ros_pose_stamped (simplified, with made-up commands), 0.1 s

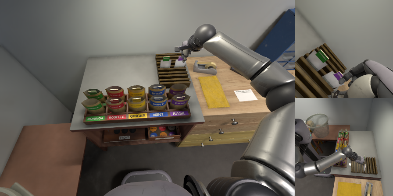R 624 -216 152, -1 1 -100, 100 -2 -1, 8, tips 12 25 105, 13 54 105, 5 37 63, -8 34 55. Base. Head -4 57. Camera 121 -7 594, 54 -4 -84, -7 -100 0
pose: {position: {x: 0.6237, y: -0.2161, z: 0.1524}, orientation: {x: -0.714, y: -0.700, z: 0.000, w: 0.006}}
gripper: {position: 0.0081}
thumb: {thumb_x: 0.0124, thumb_y: 0.0246, thumb_z: 0.1048}
index: {index_x: 0.0126, index_y: 0.0541, index_z: 0.1055}
middle: {middle_x: 0.0048, middle_y: 0.0365, middle_z: 0.0626}
ring: {ring_x: -0.0082, ring_y: 0.0341, ring_z: 0.0555}
base: {forward: 0.0000, left: 0.0000, turn_left: 0.000}
head: {pan: -0.070, tilt: 0.994}

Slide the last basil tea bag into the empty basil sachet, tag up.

pose: {position: {x: 0.6762, y: -0.2287, z: 0.1421}, orientation: {x: -0.712, y: -0.703, z: 0.000, w: 0.001}}
thumb: {thumb_x: 0.0124, thumb_y: 0.0242, thumb_z: 0.1040}
index: {index_x: 0.0126, index_y: 0.0545, index_z: 0.1046}
middle: {middle_x: 0.0047, middle_y: 0.0366, middle_z: 0.0628}
ring: {ring_x: -0.0082, ring_y: 0.0337, ring_z: 0.0550}
base: {forward: 0.0002, left: -0.0002, turn_left: 0.000}
